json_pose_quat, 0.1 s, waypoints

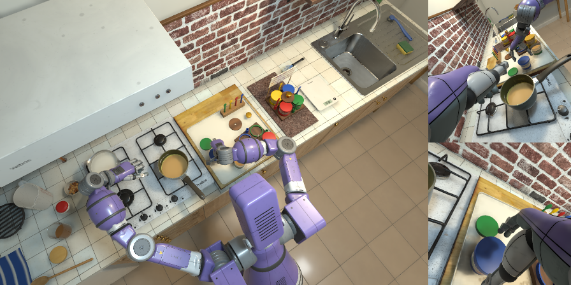R 534 -73 113, -4 1 -100, 97 -26 -4, 88, tips 15 -5 124, 24 98 126, 7 99 126, -10 40 66. L 558 333 300, 0 -10 -100, -31 95 -9, 0, tips 65 -95 80, 23 -80 105, 5 -84 111, -13 -79 106. Base. Camera 114 193 1411, 34 -20 -92, -51 -86 1
{"right": {"position": [0.534, -0.073, 0.113], "rotation": [0.017, -0.793, -0.609, 0.013], "gripper": 0.088, "thumb": [0.015, -0.005, 0.124], "index": [0.024, 0.098, 0.126], "middle": [0.007, 0.099, 0.126], "ring": [-0.010, 0.040, 0.066]}, "left": {"position": [0.558, 0.333, 0.300], "rotation": [0.006, 0.158, -0.986, 0.048], "gripper": 0.000, "thumb": [0.065, -0.095, 0.080], "index": [0.023, -0.080, 0.105], "middle": [0.005, -0.084, 0.111], "ring": [-0.013, -0.079, 0.106]}, "base": [0.000, 0.000, 0.000]}

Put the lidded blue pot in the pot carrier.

{"right": {"position": [0.538, -0.074, 0.102], "rotation": [0.012, -0.794, -0.608, 0.006], "ring": [-0.010, 0.040, 0.065]}, "left": {"rotation": [0.008, 0.159, -0.986, 0.049], "index": [0.023, -0.081, 0.105], "middle": [0.005, -0.085, 0.111], "ring": [-0.014, -0.078, 0.106]}}
